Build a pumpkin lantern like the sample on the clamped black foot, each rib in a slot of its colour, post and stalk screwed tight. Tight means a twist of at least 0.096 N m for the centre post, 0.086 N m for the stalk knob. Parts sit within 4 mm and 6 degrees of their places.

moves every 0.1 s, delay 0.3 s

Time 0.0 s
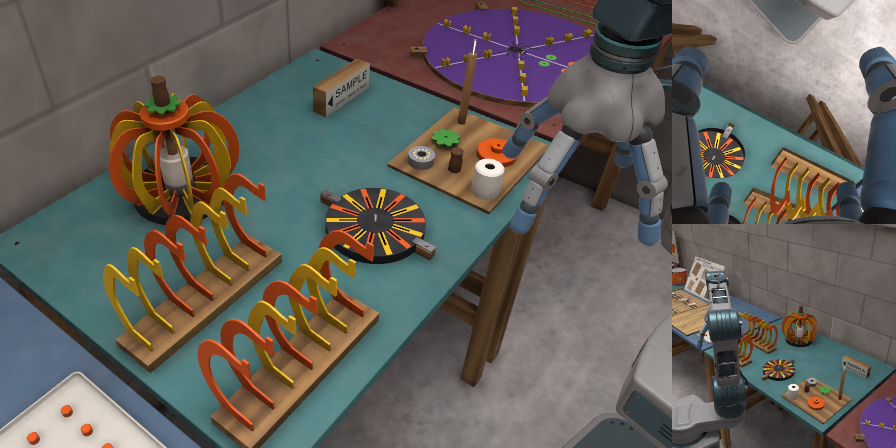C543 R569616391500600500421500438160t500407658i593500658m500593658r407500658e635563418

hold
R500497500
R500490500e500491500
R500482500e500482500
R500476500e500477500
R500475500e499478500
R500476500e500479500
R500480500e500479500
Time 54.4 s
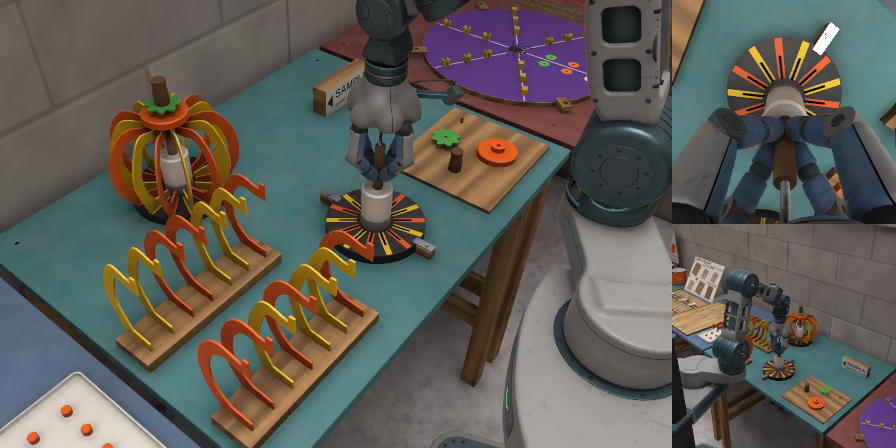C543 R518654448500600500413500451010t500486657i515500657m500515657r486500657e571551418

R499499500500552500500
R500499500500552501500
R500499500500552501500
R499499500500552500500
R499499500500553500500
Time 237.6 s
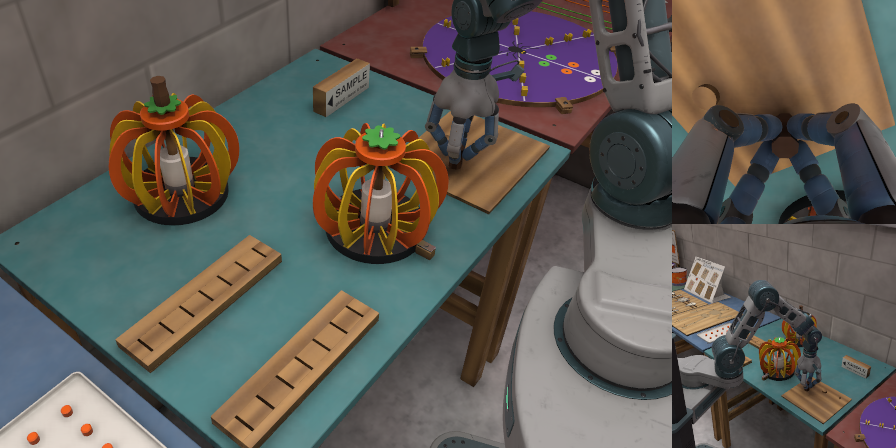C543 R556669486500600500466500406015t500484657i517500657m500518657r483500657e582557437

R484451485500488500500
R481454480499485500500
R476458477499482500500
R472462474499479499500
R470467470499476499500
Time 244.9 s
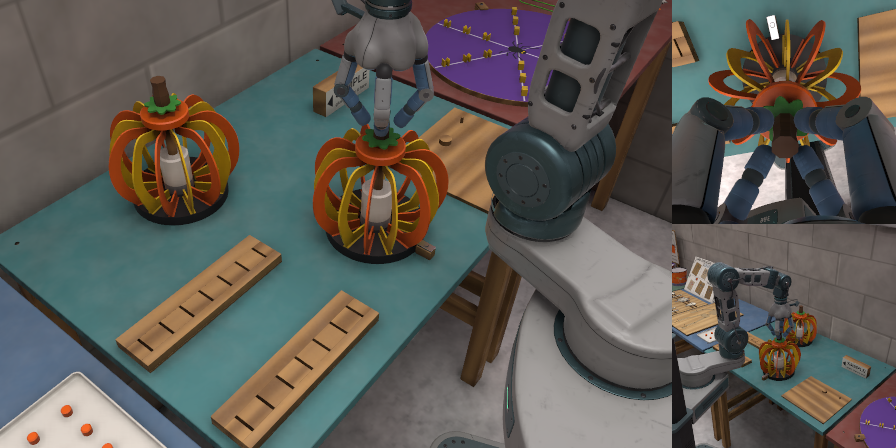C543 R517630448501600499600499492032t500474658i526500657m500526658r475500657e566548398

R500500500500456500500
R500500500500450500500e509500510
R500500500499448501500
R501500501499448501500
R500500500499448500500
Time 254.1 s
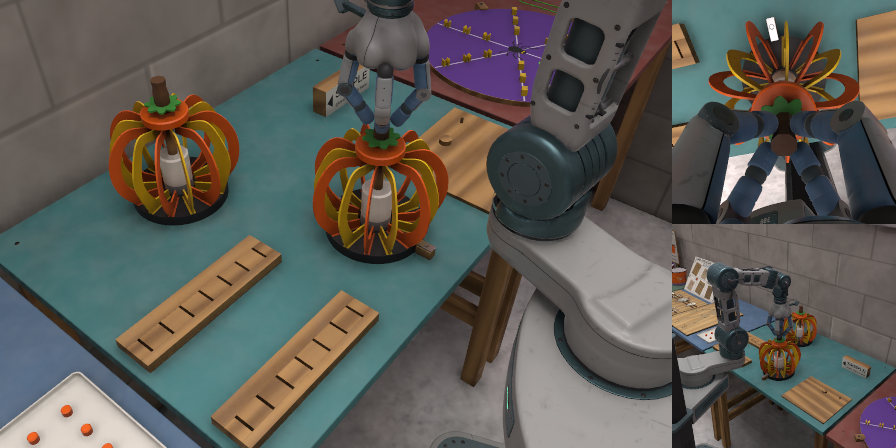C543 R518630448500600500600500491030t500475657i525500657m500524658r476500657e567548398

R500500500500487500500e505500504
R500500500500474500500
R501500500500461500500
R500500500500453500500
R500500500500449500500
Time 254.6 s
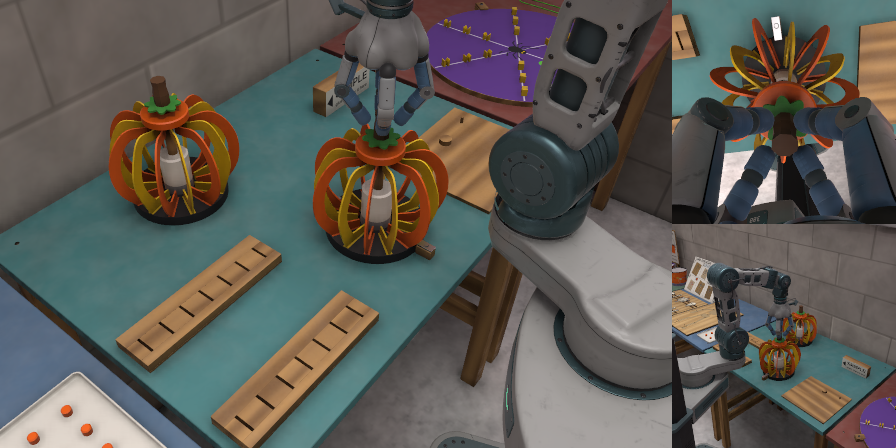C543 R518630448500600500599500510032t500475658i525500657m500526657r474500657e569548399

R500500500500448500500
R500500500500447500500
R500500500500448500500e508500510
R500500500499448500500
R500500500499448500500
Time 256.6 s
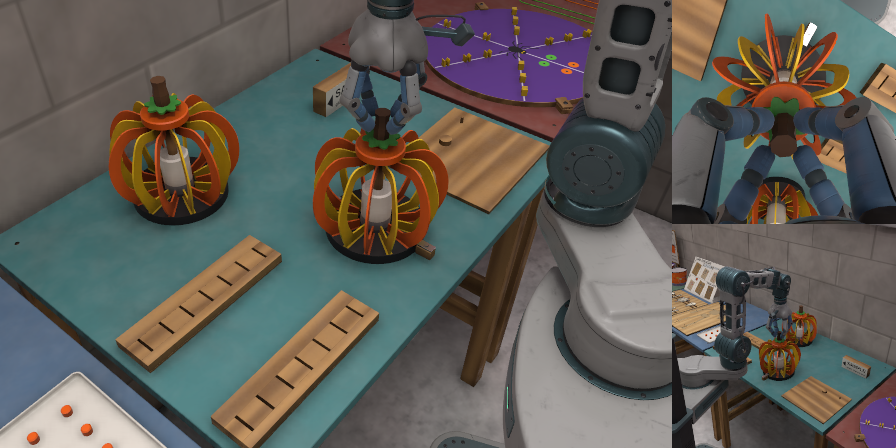C543 R518630448500600500430500429032t500475658i525500657m500526657r474500657e578548411

R500500500501448500500
R500500500500448500500
R500500500500449500500
R500500500500456500500
R500500500500467500500
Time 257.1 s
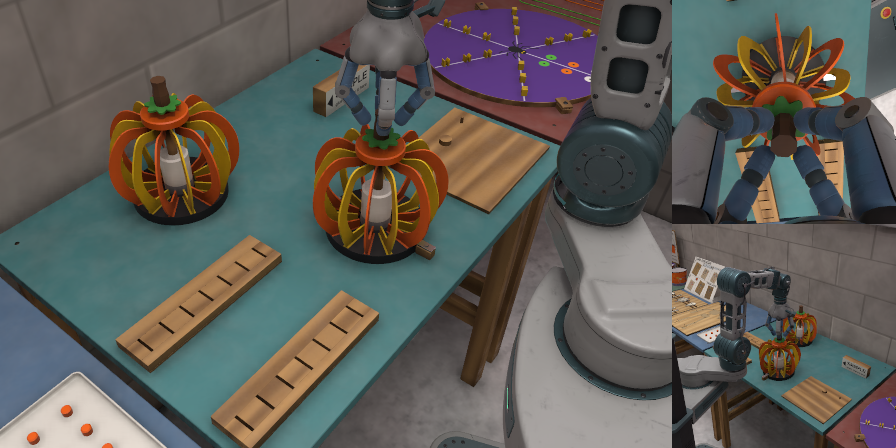C543 R518630448500600500519500402032t500475658i525500657m500526657r474500657e578548412

R500500499500481500500
hold
hold
hold
hold
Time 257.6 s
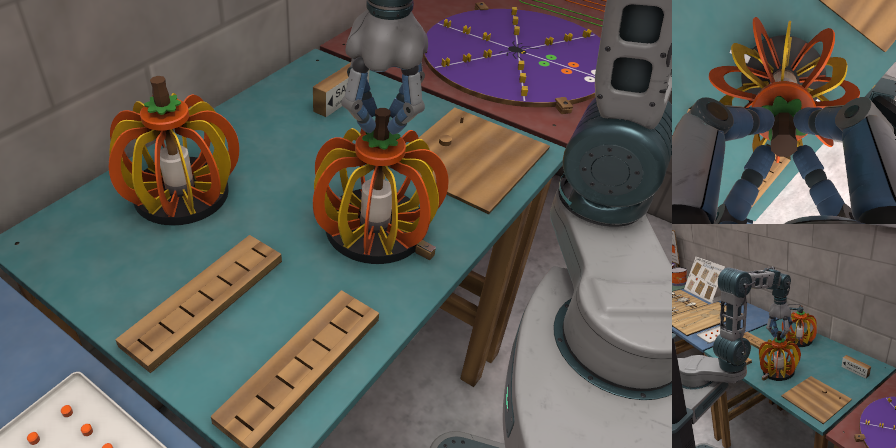C543 R518630448500600500564500423032t500475658i525500657m500526657r474500657e579548413

hold
hold
R500501500
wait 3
Rt500505500i496500500m500496500r505500500
hold
Rt500506500i496500500m500496500r505500500
Rt500506500i496500500m500496500r505500500
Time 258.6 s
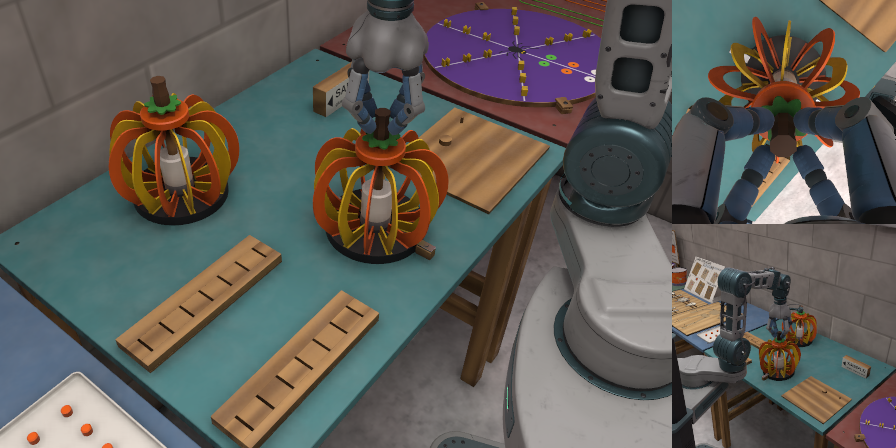C543 R518630448500600500564500423032t500475658i525500657m500526657r474500657e579548413

Rt500506500i496500500m500496500r505500500
Rt500500499i496500500m500496500r505500500
Ri498500500m500495500r500500499
Rt500508497i493500497m500493497r508500496
Rt500515494i485500492m500486492r517500491
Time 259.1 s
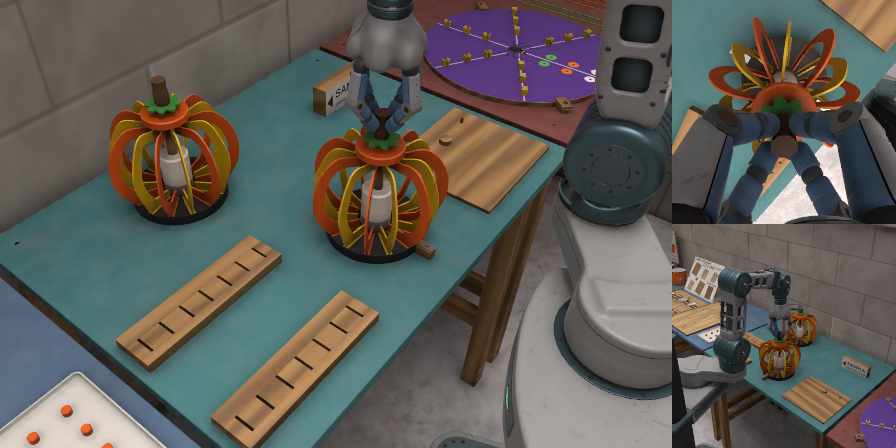C543 R518630448500600500564500423019t500482659i519500657m500520657r481500658e579548413

Ri484500492m500486492
R500500500500507500500e502501503
R501499500500519500500
R501499500500532500500
R500500500500544500500i485500492m500485492r517500491
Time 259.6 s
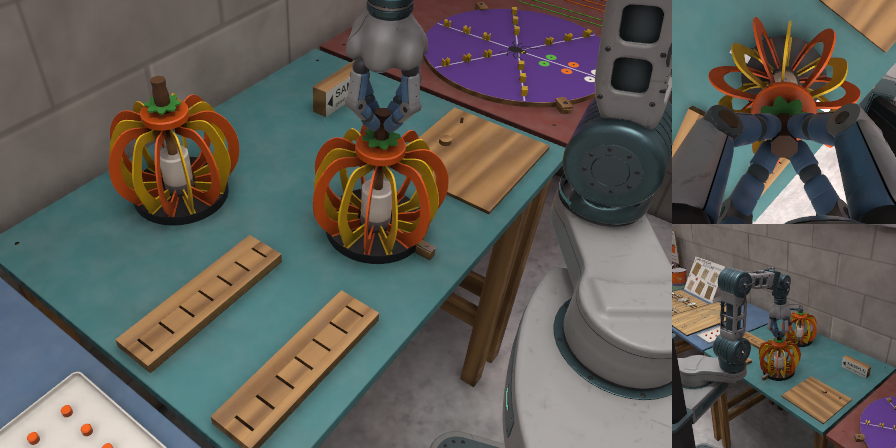C543 R518630448500600500561500421016t500483658i518500657m500518657r483500657e579549413

R500499500500551500500t500514493i482499490m500483490r519499490
R500499500500552500500t500516492i480499489m500481489r521499488
R500499500500552500500i479499488m500480488r522499487
R500499499500552500500i479499488r522499488
R500499500500552500500i479499488r522499488
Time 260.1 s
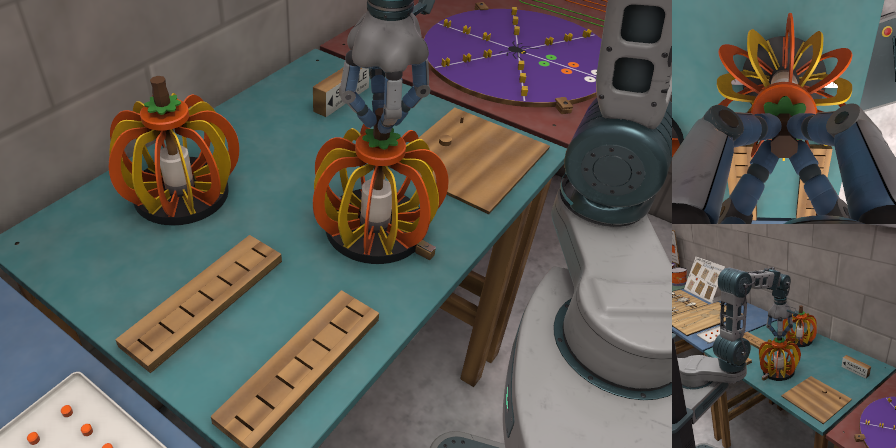C543 R518630448500600500496500400015t500483658i517500657m500517657r483500657e578548412

R500499500500552500500
R500499499500553500500
R500499500499553501500e500500499
R500499500499552501500
R501499500500552500500
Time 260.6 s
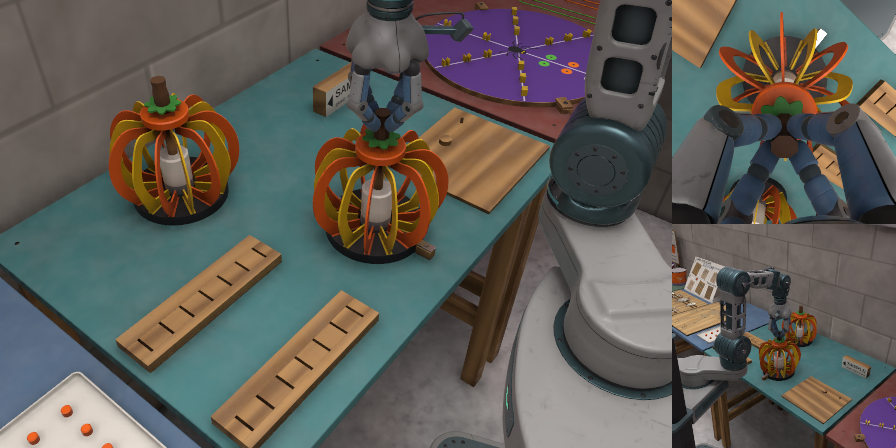C543 R518630448500600501416501446015t500483658i517500657m500517657r483500657e577548410

R500499499500552500500
R500499500500552500500
R500499500500552500500
R500499500500553500500e498500497
R500499500500552500500i479499488r522499488
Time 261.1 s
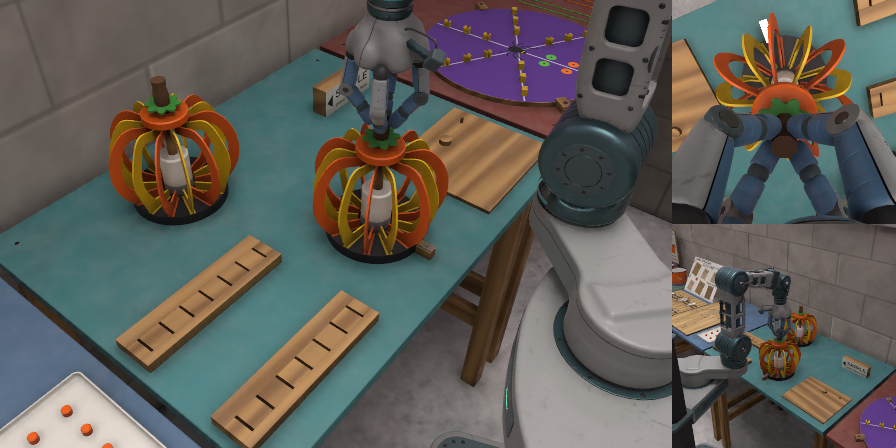C543 R518630448500600500408500539015t500483658i517500657m500517657r483500657e576548409

R500499500500552501500i479499488r522499488
R500499500500553500500i479499488r521499488
R500499500500552500500i479499488r521499488
R500499500500552500500i479499488r522499488
R500499500501552500500i479499487r522499487e498500494
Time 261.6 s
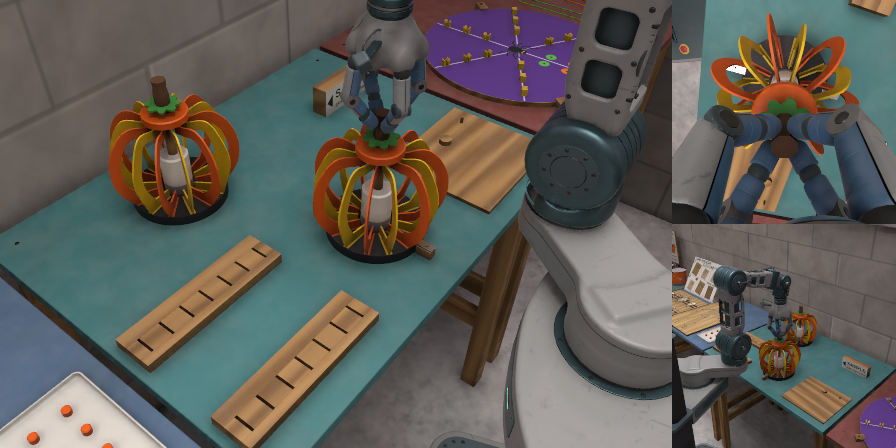C543 R518630448500600500480500598015t500483658i517500657m500517657r483500657e574548406

R500499500501552500500i479499487r522498487
R500499500500552500500i479498488r522498488
R500499500500553500500i479498488r522498488
R500499500501553500500i479498488r522498488
R501499500501547500500i479498488r522498487
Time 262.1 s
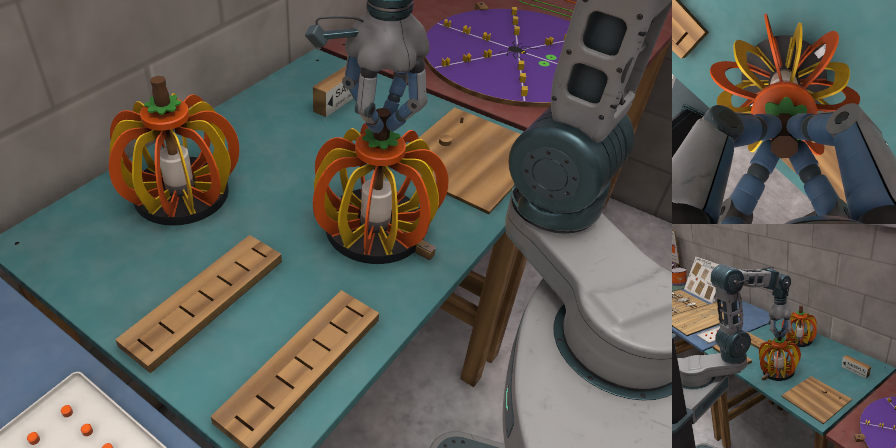C543 R518630448500600500569500572015t500483658i517500657m500517657r483500657e571548403

R500499500500539500500i479498488r522498487e496500495
R500499500500527500500i479498488r522498487
Ri479498487r522498487
Ri479498488r522498487
R501499500500500499500t500511495i485498492m500486493r515498492
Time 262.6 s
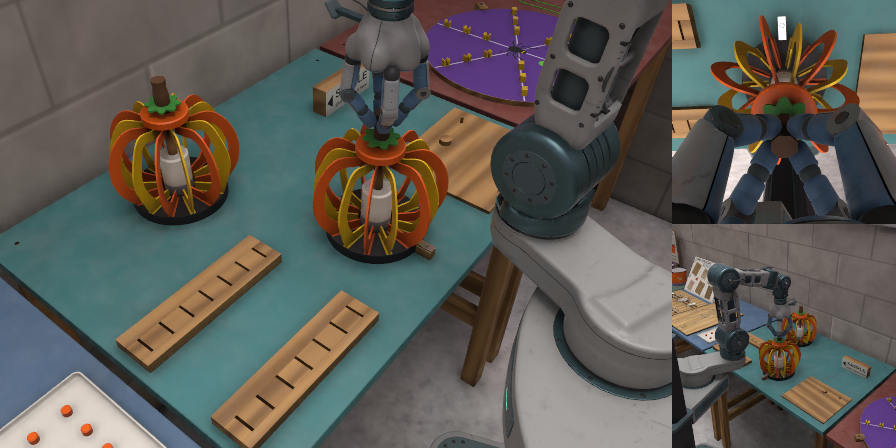C543 R518630448500600500600500497015t500483658i517500657m500517657r483500657e568548399

Ri485498492r515498492
Rt500512494i484498491m500485492r516498491
Rt500506497i492499496m500492496r509499496
Rt500501500i499500500m500499500r501500500
Rt500498500i502500500m500502500r498500500
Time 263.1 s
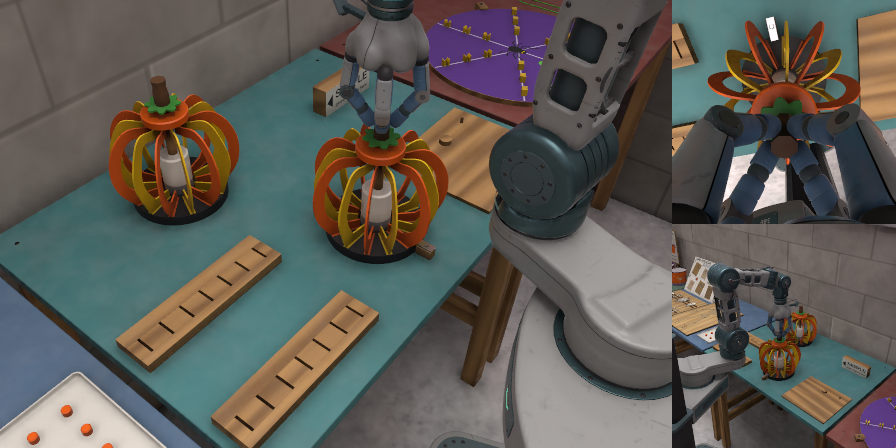C543 R518630448500600500600500491016t500483658i518500657m500518657r483500657e568548399

R500499500t500496500i504500500m500504500r496500500
Rt500492499i507500499m500508499r493500499
Rt500493499i507500500m500506500
Rt500496500i503500500m500503500r496500500
hold
R500500500500493500500t500501500
R500500500500481500500
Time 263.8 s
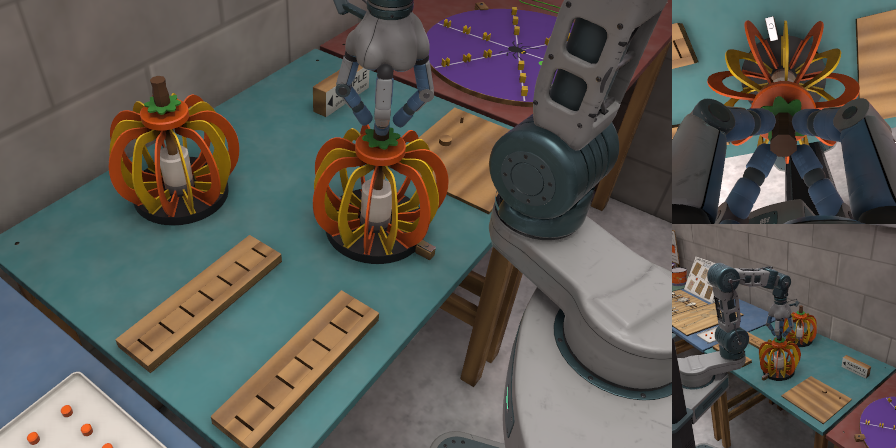C543 R518630448500600500600500491032t500474657i526500657m500525657r475500657e568548399

R500500500500467500500
R500500500500456500500
R500500500500450500500
R500500500500448501500e509499510
R500500500500448501500
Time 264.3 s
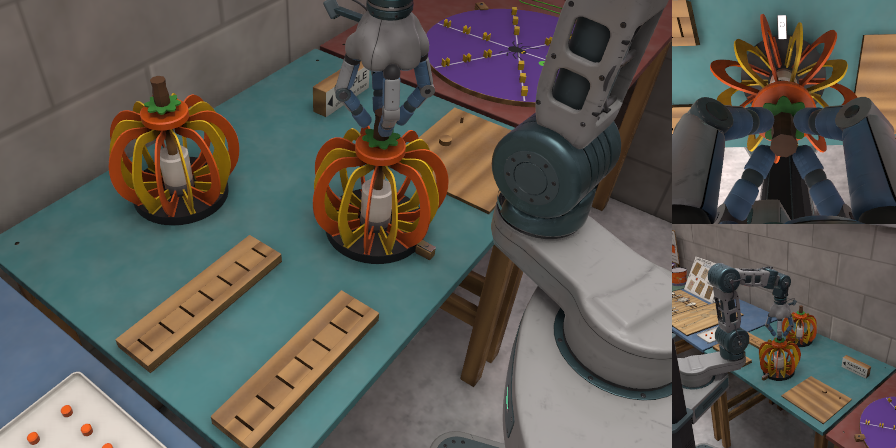C543 R518630448500600500597499526032t500474658i525500657m500525657r475500657e569548401

R501500500500448500500
R500500500500448499500
R500500500500448500500
R500500500499448500500
R500500500499448500500
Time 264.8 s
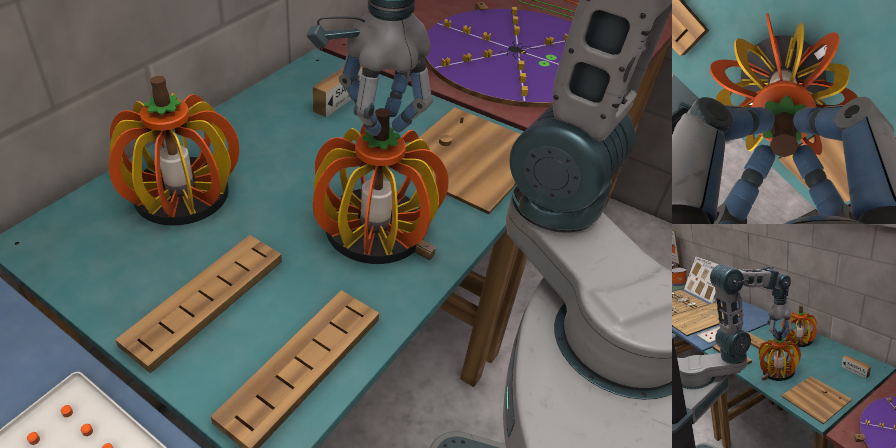C543 R518630448500600501525499597032t500475658i525500657m500525657r475500657e573548405

R500500500500448500500
R500500500500448500500
R500499500500449500500
R500500500500449500500e505501508
R500500500500448500500
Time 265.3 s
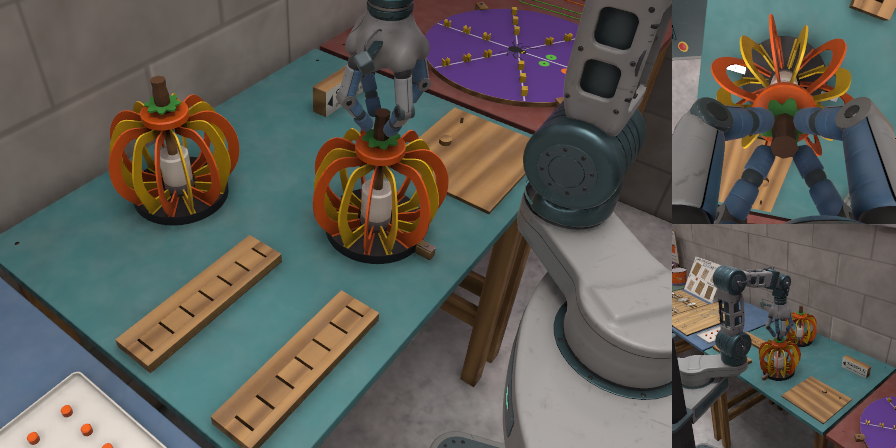C543 R518630448500600500442500581032t500475658i525500657m500525657r475500657e575548408

R501500501500448500500
R500500500500448500500
R499500500500448500500
R500500500500448500500
R500500500500448500500
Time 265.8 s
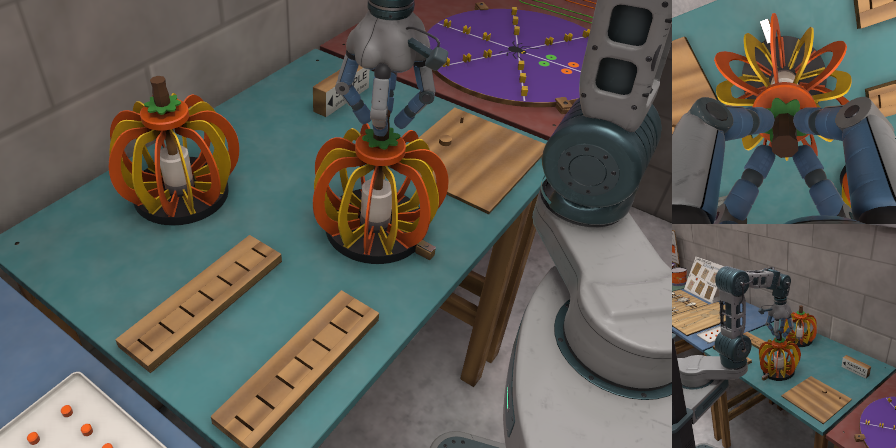C543 R518630448500600500400500499032t500475658i525500657m500525657r475500657e577548411

R500500500500448500500
R500500500500448500500
R500500500500452500500
R500500499500461500500
R500500499500474500500
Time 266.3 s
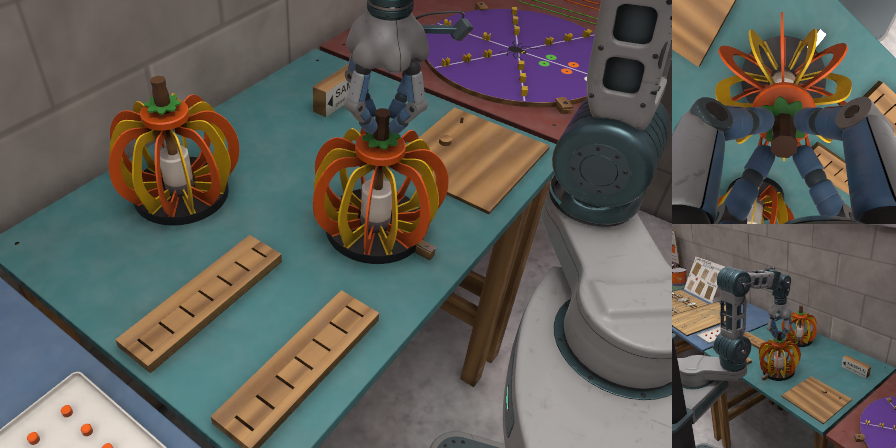C543 R518630448500600500444500417032t500475658i525500657m500525657r475500657e578548412

R500500500500488500500
hold
hold
hold
Rt500505500i496500500m500496500r505500500
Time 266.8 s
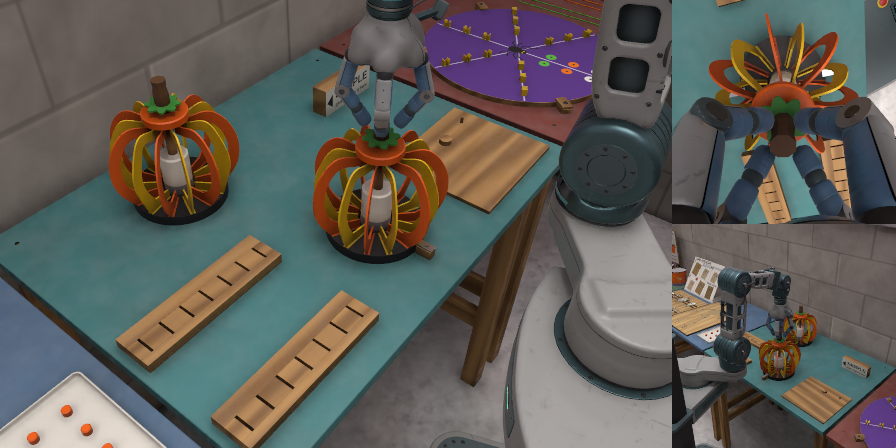C543 R518630448500600500491500400032t500475658i525500657m500525657r475500657e578548413

hold
Rt500505500i496500500m500496500r505500500
Rt500505500i496500500m500496500r505500500
Rt500505500i496500500m500496500r505500500
Rt500501500i496500501m500496501r503500500
Ri496500500m500501500r500500499
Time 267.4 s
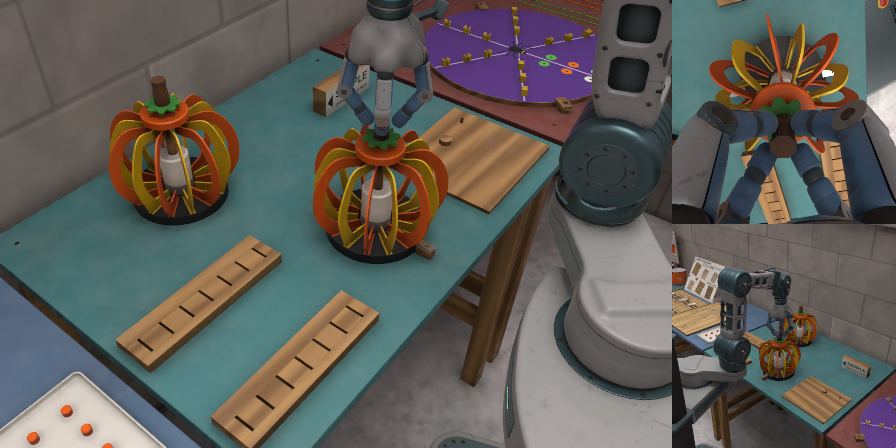C543 R518630448500600500491500400021t500481658i521500657m500521657r480500658e578548413

Rt500505498i496500498m500495498r507500497
Rt500512495i488500493m500487493r516500492
Rt500513494i485500492m500484492r518500491
R500500500500507500500i486500492
R500499499500519500500
R500499499500533500500
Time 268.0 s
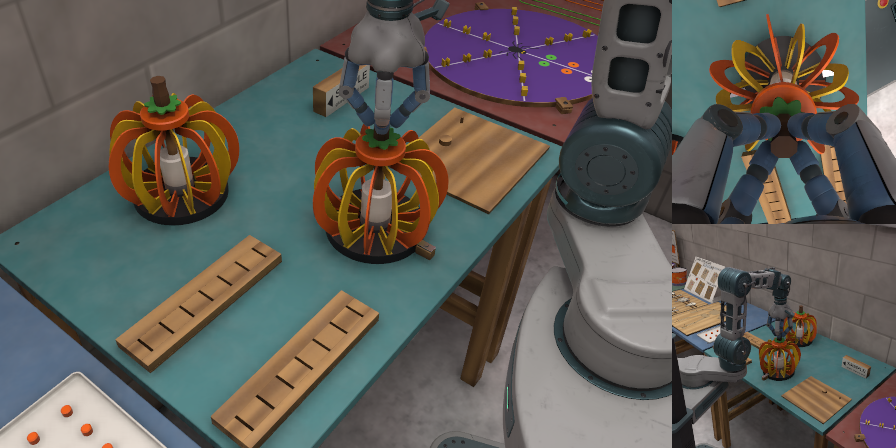C543 R518630448500600500491500400016t500483658i517500657m500518657r482500657e578548413

R500499500501545500500t500512494i484500491m500483491r519500490
R500499500500552500500t500514493i482500490m500481490r521500489e501500499
R500499500500554500500t500515492i480500488m500479488r523500487
R500499500500554500500
R500499499500554500500
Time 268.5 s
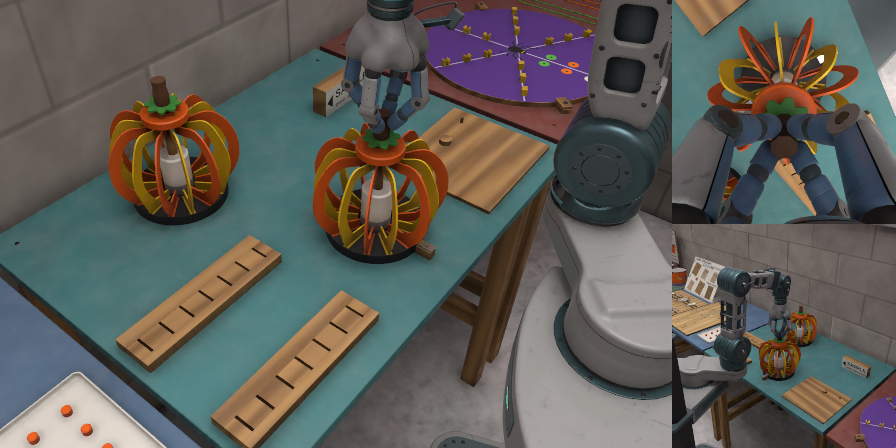C543 R518630448500600500440500420016t500483657i517500657m500518657r483500657e578548412

R500499500500553500500
R500499500500553500500
R500499500500554500500
R500499500500554500500e499499498
R500499500500554500500
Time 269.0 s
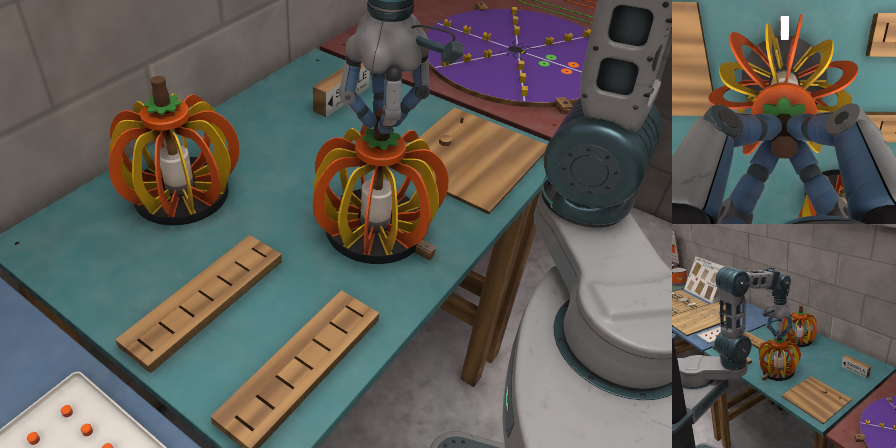C543 R518631448500600500400500506015t500483657i517500657m500518657r483500657e576548410

R500499500500553501500
R500499500500553501500
R500499500500554500500
R500499500500554500500
R500499500500554500500
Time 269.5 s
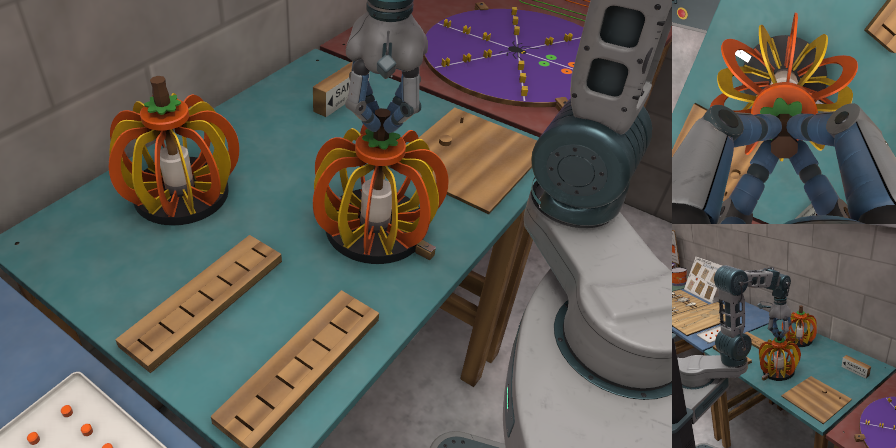C543 R518631448500600500459500591015t500484657i517500657m500518657r483500657e575548407

R501499500500554500500e497500495
R500499500500554500500
R501499500500554500500t500512494i483500491m499482490r519500490
R501499500500554500500t500510495i486500493m499485492r516500492
R501499500501549500500t500511494i485500492m499484491r517500491
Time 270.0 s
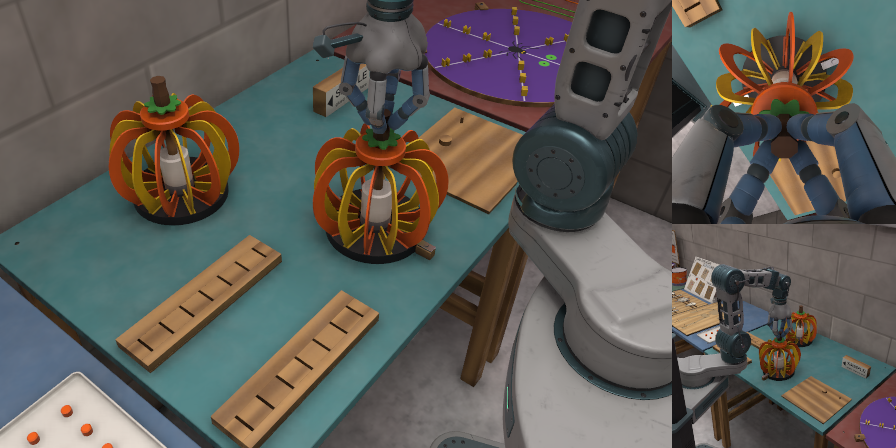C543 R518631448500600500546500589015t500483657i517500657m500518657r483500657e572548404

R500499500501541500500m499484491
R500499500500528500500t500512494i481500490m499481490r518500491
R501499500500513500500t500511495i484500491m499484491r516500492
Rt500512494i481500489m499481489r518500490
Rt500514493i479500488m499479488r520500489
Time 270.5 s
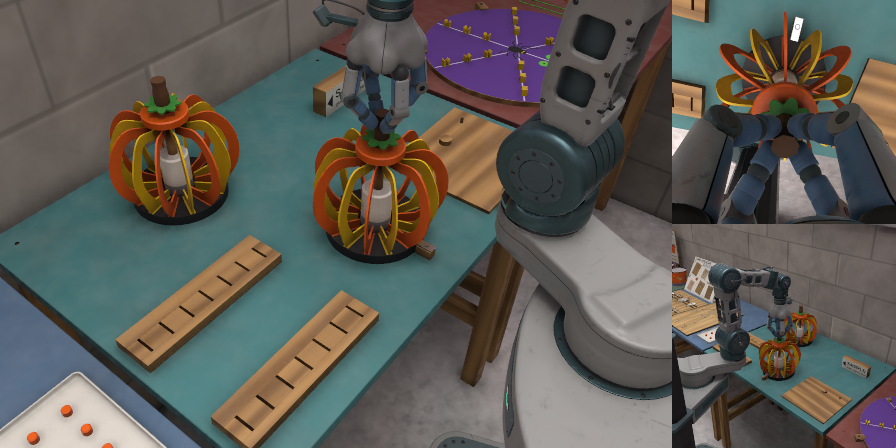C543 R517630448500600500597500524015t500484657i518500657m500518657r483500657e569548400

Ri478500487m499478487r521500488
Rt500507497i489500495m500489495r511500495
Rt500499500i501500500m500501500r499500500
Rt500498500i502500500m500502500r498500500
Rt500496500i504500500m500504500r496500500
Rt500490500i510500500m500510500r489500500
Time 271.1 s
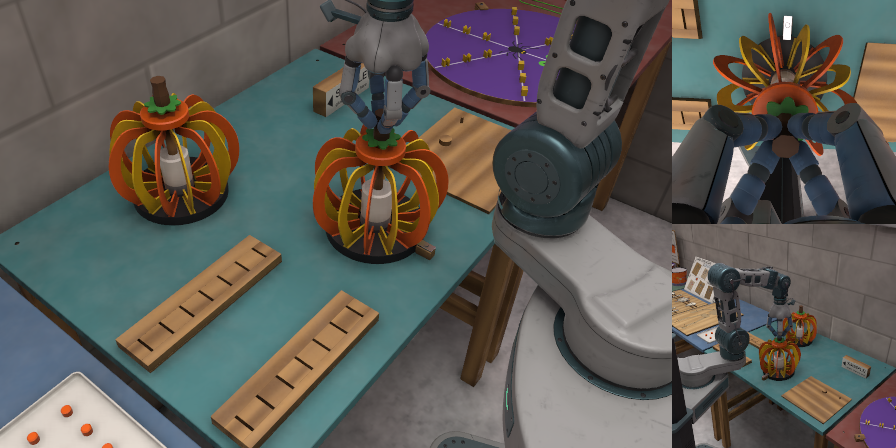C543 R518630448500600500598500518017t500483657i519500657m500519657r483500657e569548400

Rt500488499i510500500m500509500r489500500
Rt500492500i506500500r492500500
Rt500498500
R500497500r499500500
R500491500
